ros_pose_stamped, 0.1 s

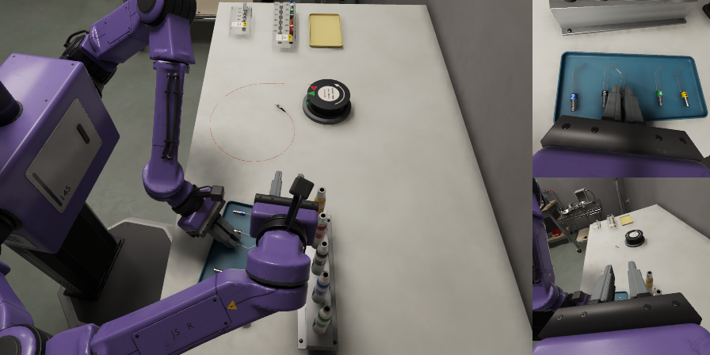R 592 -31 270, -7 92 -38, 100 6 -5, 26. L 473 -44 23, 65 -16 -74, -23 -97 0, 9. Camera 634 -388 816, -12 55 -83, 98 20 -1
right_pose: {position: {x: 0.5924, y: -0.0312, z: 0.2703}, orientation: {x: -0.577, y: -0.596, z: -0.369, w: 0.420}}
right_gripper: {position: 0.0261}
left_pose: {position: {x: 0.4732, y: -0.0437, z: 0.0229}, orientation: {x: 0.927, y: -0.108, z: 0.356, w: 0.044}}
left_gripper: {position: 0.0093}

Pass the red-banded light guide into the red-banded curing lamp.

right_pose: {position: {x: 0.5920, y: -0.0303, z: 0.2696}, orientation: {x: -0.575, y: -0.595, z: -0.369, w: 0.423}}
left_pose: {position: {x: 0.4738, y: -0.0430, z: 0.0287}, orientation: {x: 0.926, y: -0.112, z: 0.357, w: 0.046}}
left_gripper: {position: 0.0061}
